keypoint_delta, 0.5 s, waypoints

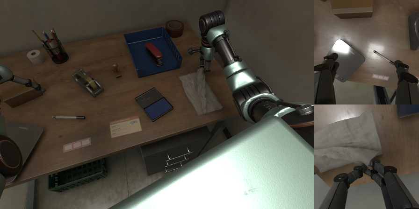R 229 575 574, 14 99 0, -4 1 100, 0, tips 0 -6 146, 12 4 147, -12 -1 146. L -493 487 349, 0 100 0, 88 0 47, 126, tips 0 75 145, 12 -74 147, -12 -74 147. Camera 647, 0 84 55, 100 0 0

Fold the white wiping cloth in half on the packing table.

R470504493532495509532492518t500511495i500491496m500494497 L500500500500500500500500500
